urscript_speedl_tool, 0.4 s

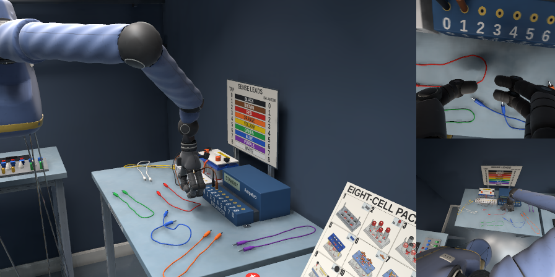R -83 618 1544, -1 100 0, 45 0 -89, 30, tips 0 -27 159, 15 26 160, -15 26 160. Base. Camera 690, -1 25 97, 100 2 0

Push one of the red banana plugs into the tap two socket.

speedl(in_tool([0.001, -0.016, -0.034, 0.00, 0.00, 0.02]), a=5)
rq_move(204)
set_thumb([0.000, 0.000, 0.000])
set_index([0.000, 0.000, 0.000])
set_middle([0.000, 0.000, 0.000])
set_base([0.000, 0.000, 0.000])
